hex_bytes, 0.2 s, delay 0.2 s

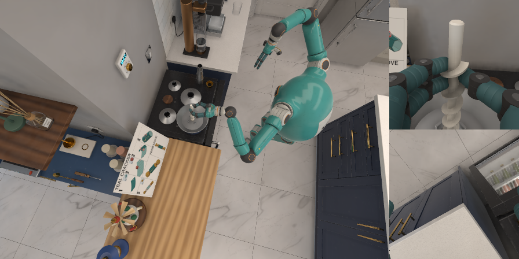R 443 982 836, 0 100 0, -69 0 -72, 126, tips 0 -75 146, 12 74 147, -12 74 147. L -41 989 474, -96 21 20, 21 1 98, 7, tips 0 12 145, 12 -12 147, -12 -12 147. Base. Camera 2135, -3 95 33, 100 3 0

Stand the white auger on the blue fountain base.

8008008008008008000008008008008008008008008008007FC8027EF800800800FFF80087782F8007AC8238007A9824800800800
